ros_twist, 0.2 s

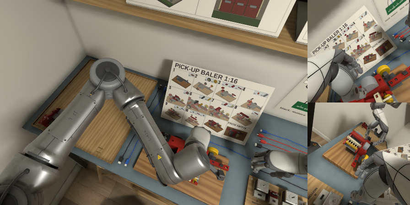R 633 -251 147, 0 1 -100, -23 97 1, 40, tips 14 23 134, 25 79 135, 6 79 135, -11 79 131. L 564 -13 164, 9 4 -99, -97 -23 -10, 38, tips 14 -23 134, 25 -77 136, 6 -78 136, -11 -44 71. Base. Camera 274 -42 852, 42 35 -84, 61 -79 -2

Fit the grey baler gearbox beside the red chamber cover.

right_twist: {linear: {x: 0.000, y: 0.000, z: 0.000}, angular: {x: 0.00, y: 0.00, z: 0.00}}
right_gripper: {position: 0.040}
right_thumb: {thumb_x: 0.000, thumb_y: 0.000, thumb_z: 0.000}
right_index: {index_x: 0.000, index_y: 0.000, index_z: 0.000}
right_middle: {middle_x: 0.000, middle_y: 0.000, middle_z: 0.000}
right_ring: {ring_x: 0.000, ring_y: 0.000, ring_z: 0.000}
left_twist: {linear: {x: -0.024, y: 0.110, z: 0.132}, angular: {x: -0.05, y: 0.12, z: -0.01}}
left_gripper: {position: 0.052}
left_thumb: {thumb_x: -0.005, thumb_y: 0.031, thumb_z: 0.000}
left_index: {index_x: 0.000, index_y: -0.037, index_z: 0.000}
left_middle: {middle_x: 0.000, middle_y: -0.033, middle_z: 0.000}
left_ring: {ring_x: 0.000, ring_y: 0.000, ring_z: 0.000}
cmd_vel: {linear: {x: 0.000, y: 0.000}, angular: {z: 0.00}}
